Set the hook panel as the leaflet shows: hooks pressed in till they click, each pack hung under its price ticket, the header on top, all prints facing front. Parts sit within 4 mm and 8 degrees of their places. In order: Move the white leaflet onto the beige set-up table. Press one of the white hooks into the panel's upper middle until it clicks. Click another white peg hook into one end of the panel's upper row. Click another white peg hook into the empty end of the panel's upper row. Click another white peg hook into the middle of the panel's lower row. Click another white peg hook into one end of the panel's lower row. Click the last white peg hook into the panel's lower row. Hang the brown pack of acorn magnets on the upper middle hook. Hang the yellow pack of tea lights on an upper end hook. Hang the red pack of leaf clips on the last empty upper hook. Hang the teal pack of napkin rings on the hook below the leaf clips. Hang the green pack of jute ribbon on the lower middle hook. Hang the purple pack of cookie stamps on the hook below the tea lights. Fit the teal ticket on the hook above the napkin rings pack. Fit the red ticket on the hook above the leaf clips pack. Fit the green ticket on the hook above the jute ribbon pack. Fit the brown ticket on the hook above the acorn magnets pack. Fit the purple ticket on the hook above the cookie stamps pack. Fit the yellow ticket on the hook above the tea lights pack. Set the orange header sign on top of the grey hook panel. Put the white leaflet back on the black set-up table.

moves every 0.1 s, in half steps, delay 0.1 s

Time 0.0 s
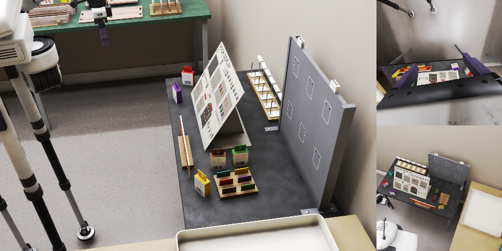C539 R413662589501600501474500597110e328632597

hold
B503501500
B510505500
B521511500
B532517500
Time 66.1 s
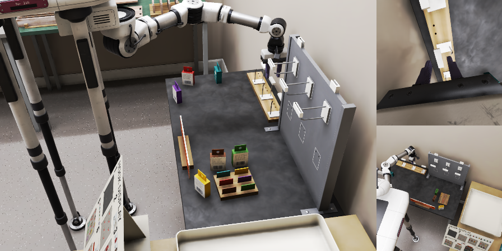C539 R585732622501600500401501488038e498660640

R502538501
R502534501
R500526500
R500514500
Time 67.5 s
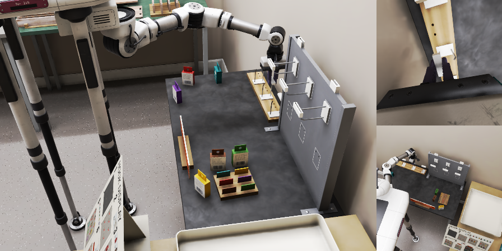C539 R586740622501600500401501488015e498664639

R500476500
R497462497501500498500
R491456489501498496500
R477460469504496493500
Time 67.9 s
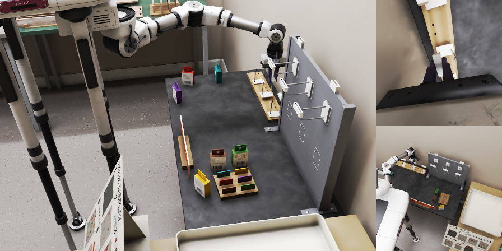C539 R585735621502600500401502488015e497660641

R461470447506492489500
R446476427507490485500e466472531
R439474417509488484500
R439472410510488482500
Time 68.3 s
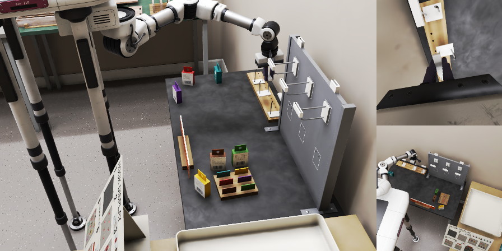C539 R577729610510599505402511483015e491654647

R441474406511488480500
R443476405509488478500
R447478400509490478500
R454480398510490476500
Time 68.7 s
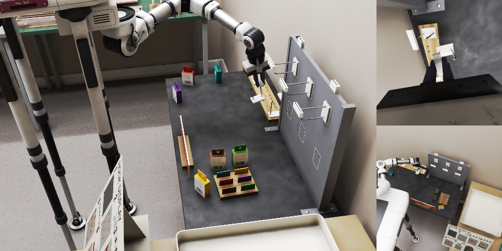C539 R565723591524596514407527476015e491646645

R461480396511492474500
R472484394511494472500
R484488391513496468500
R503496389511498466500
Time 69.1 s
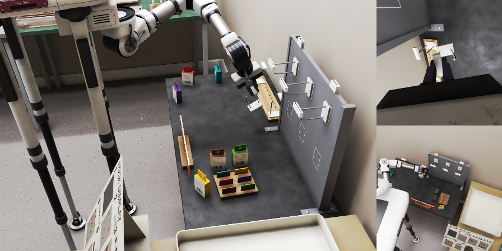C539 R558720569540588523415546474015e501642633

R520502391511502461500
R528506398509506461500
R527506406509510461500
R524504415509510461500
